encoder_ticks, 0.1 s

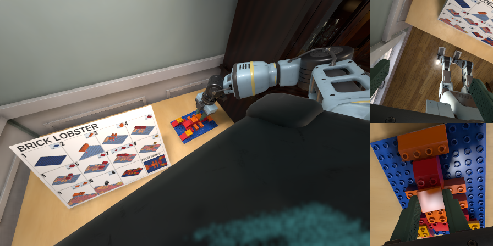R joints 101 67 -108 103 -101 52 -46, 470 -367 63, 17 14 -98, -98 9 -16, 31. L joints 11 140 44 84 -40 113 -150, 371 332 633, 0 0 -100, 0 -100 0, 110. Torso joints 447. Base. Head -35 54. Camera 150 -42 611, 48 -34 -81, -58 -82 0
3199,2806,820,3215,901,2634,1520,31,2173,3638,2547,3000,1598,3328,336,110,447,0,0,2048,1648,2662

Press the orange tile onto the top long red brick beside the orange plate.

3205,2779,818,3194,906,2670,1520,0,2171,3638,2547,2999,1597,3328,335,110,447,0,0,2048,1648,2662
